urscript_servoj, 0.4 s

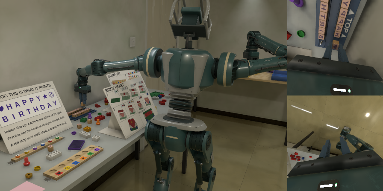R joints 121 71 -91 120 -66 108 114, 339 -300 345, 1 1 -100, -88 -48 -1, 31. L joints 98 129 -110 74 -92 76 125, 28 726 70, -1 0 -100, 4 100 0, 19. Torso joints 371. Base. Camera -1436 -425 633, 87 41 -27, 43 -90 2
servoj([2.1075, 1.2384, -1.5848, 2.0938, -1.1595, 1.8894, 1.9923]) # right
rq_move(183) # right
servoj([1.7165, 2.2488, -1.9214, 1.2992, -1.6042, 1.3286, 2.1746]) # left
rq_move(211) # left
set_torso([0.371])
set_base([0.000, 0.000, 0.0000])

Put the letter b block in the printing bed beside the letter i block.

servoj([1.7480, 2.2371, -1.9922, 1.2681, -1.6013, 1.2804, 2.1525]) # left
rq_move(230) # left
